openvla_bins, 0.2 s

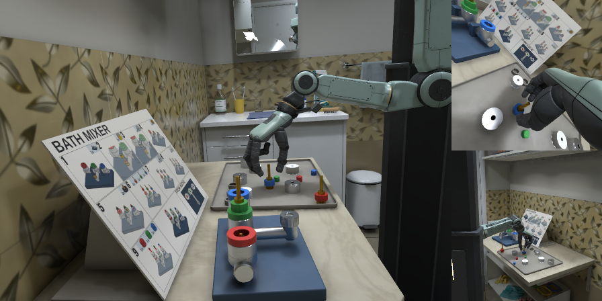R 126 51 922, 7 97 23, -98 12 -18, 42, tips 20 26 149, 31 86 150, 8 87 150, -13 48 79. Base. Camera 337, -7 -97 -23

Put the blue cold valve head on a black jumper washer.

129 140 131 128 128 128 93 128 128 128 128 128 128 128 128 128 128 128 128 128 128 128
